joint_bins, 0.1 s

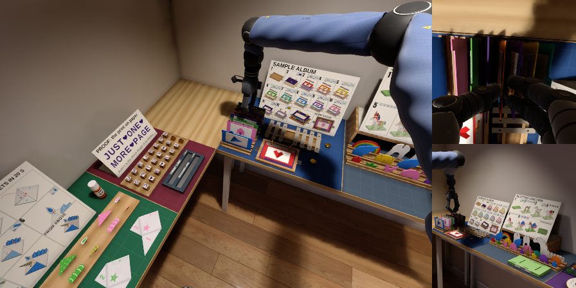R joints 94 15 -110 67 -73 8 162, 949 -78 939, 5 -2 -100, 94 -32 5, 6, tips 0 -15 177, 15 14 178, -15 14 178. Torso joints 774. Base. Camera 137 3 1587, 65 6 -75, 9 -100 0

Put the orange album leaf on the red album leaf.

126 128 128 127 129 127 128 11 128 128 128 128 128 128 128 128 128 128 128 128 128
